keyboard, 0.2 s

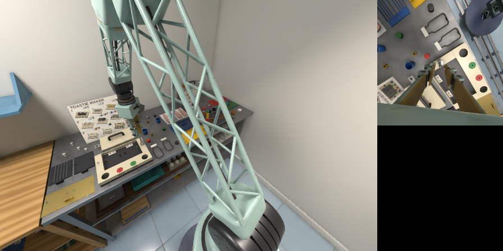R -338 583 614, 0 100 0, -11 0 -99, 34. Base. Camera 743, 0 64 76, 100 0 0

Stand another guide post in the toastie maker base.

> a2 r13 w13 e1 z3
